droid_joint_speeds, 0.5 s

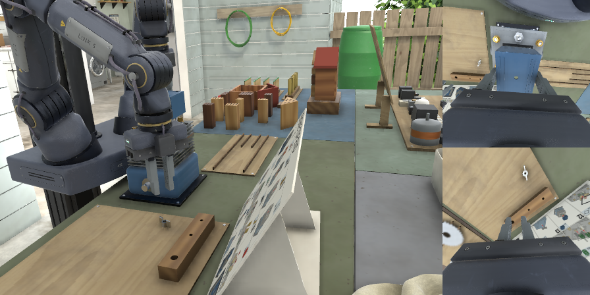R joints 4 31 -4 89 -21 59 31, 505 -295 153, 0 0 -100, 46 89 0, 20. L joints -54 25 -6 100 -12 71 61, 324 -35 270, 0 0 -100, -15 99 0, 79. Torso joints 524. Base. Camera 926 -806 462, -45 82 -34, 88 47 -5

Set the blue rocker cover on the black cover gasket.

[0.00, 0.00, 0.00, 0.00, 0.00, 0.00, 0.00, 0.82, 0.01, 0.02, 0.00, 0.04, 0.00, -0.06, 0.00, 0.37, 0.000, 0.000, 0.000, 0.000]
